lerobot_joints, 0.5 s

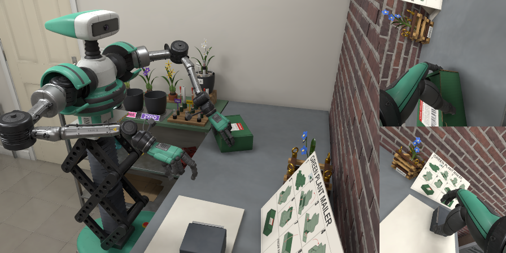R joints 76 83 -79 114 45 -41 52, 545 -345 1059, 32 1 -95, 95 0 32, 68, tips 15 5 124, 24 88 126, 6 88 125, -10 40 66, -21 39 59. L joints 99 47 -124 102 43 -40 41, 542 197 906, 18 33 -93, -81 58 5, 96, tips 15 12 123, 24 -106 124, 6 -107 126, -10 -41 66, -21 -39 60. Torso joints 330. Base. Camera 869 -1102 1650, -32 83 -45, 94 34 -4
{"right_j1.pos": 75.8, "right_j2.pos": 82.6, "right_j3.pos": -79.3, "right_j4.pos": 114.3, "right_j5.pos": 44.7, "right_j6.pos": -41.4, "right_j7.pos": 52.1, "right_grip.pos": 71, "right_thumb_x.pos": 14.8, "right_thumb_y.pos": 5.3, "right_thumb_z.pos": 124.2, "right_index_x.pos": 23.6, "right_index_y.pos": 88.2, "right_index_z.pos": 125.7, "right_middle_x.pos": 5.9, "right_middle_y.pos": 88.1, "right_middle_z.pos": 125.4, "right_ring_x.pos": -9.9, "right_ring_y.pos": 39.9, "right_ring_z.pos": 66.0, "right_little_x.pos": -21.0, "right_little_y.pos": 38.7, "right_little_z.pos": 59.3, "left_j1.pos": 99.0, "left_j2.pos": 47.3, "left_j3.pos": -123.8, "left_j4.pos": 102.3, "left_j5.pos": 42.8, "left_j6.pos": -40.4, "left_j7.pos": 40.7, "left_grip.pos": 100, "left_thumb_x.pos": 15.3, "left_thumb_y.pos": 12.4, "left_thumb_z.pos": 122.5, "left_index_x.pos": 23.8, "left_index_y.pos": -106.0, "left_index_z.pos": 124.2, "left_middle_x.pos": 6.0, "left_middle_y.pos": -106.6, "left_middle_z.pos": 125.6, "left_ring_x.pos": -10.0, "left_ring_y.pos": -40.6, "left_ring_z.pos": 65.7, "left_little_x.pos": -21.4, "left_little_y.pos": -39.2, "left_little_z.pos": 60.2, "t1.pos": 329.9, "forward.pos": 0.0, "left.pos": 0.0, "turn_left.pos": 0.0}

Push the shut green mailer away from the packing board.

{"right_j1.pos": 75.8, "right_j2.pos": 82.5, "right_j3.pos": -79.3, "right_j4.pos": 114.3, "right_j5.pos": 44.6, "right_j6.pos": -41.4, "right_j7.pos": 52.2, "right_grip.pos": 71, "right_thumb_x.pos": 14.9, "right_thumb_y.pos": 5.2, "right_thumb_z.pos": 124.5, "right_index_x.pos": 23.6, "right_index_y.pos": 88.4, "right_index_z.pos": 125.7, "right_middle_x.pos": 5.9, "right_middle_y.pos": 88.2, "right_middle_z.pos": 125.5, "right_ring_x.pos": -9.9, "right_ring_y.pos": 39.8, "right_ring_z.pos": 66.0, "right_little_x.pos": -20.7, "right_little_y.pos": 39.0, "right_little_z.pos": 59.3, "left_j1.pos": 98.9, "left_j2.pos": 50.8, "left_j3.pos": -123.7, "left_j4.pos": 101.7, "left_j5.pos": 44.3, "left_j6.pos": -38.4, "left_j7.pos": 36.4, "left_grip.pos": 100, "left_thumb_x.pos": 14.3, "left_thumb_y.pos": 7.4, "left_thumb_z.pos": 123.5, "left_index_x.pos": 23.8, "left_index_y.pos": -106.0, "left_index_z.pos": 124.2, "left_middle_x.pos": 6.0, "left_middle_y.pos": -103.7, "left_middle_z.pos": 125.6, "left_ring_x.pos": -10.0, "left_ring_y.pos": -40.6, "left_ring_z.pos": 65.6, "left_little_x.pos": -21.1, "left_little_y.pos": -39.2, "left_little_z.pos": 60.1, "t1.pos": 330.0, "forward.pos": 0.1, "left.pos": 0.0, "turn_left.pos": 0.0}
